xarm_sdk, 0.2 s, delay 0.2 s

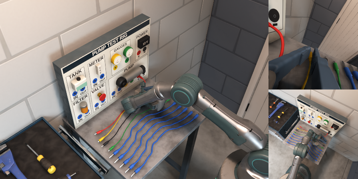R 686 -55 898, 11 -95 -29, -98 -15 10, 10. Base. Camera -78 804 2057, 53 -47 -71, -67 -75 0
arm.set_servo_cartesian([686.0, -54.5, 898.2, 160.4, -71.9, -62.7])
arm.set_gripper_position(91)
base.move(0.0, 0.0, 0.0)

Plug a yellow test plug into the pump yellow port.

arm.set_servo_cartesian([680.3, -55.0, 914.3, 156.6, -72.5, -55.4])
arm.set_gripper_position(0)
base.move(-0.1, 0.0, 0.0)
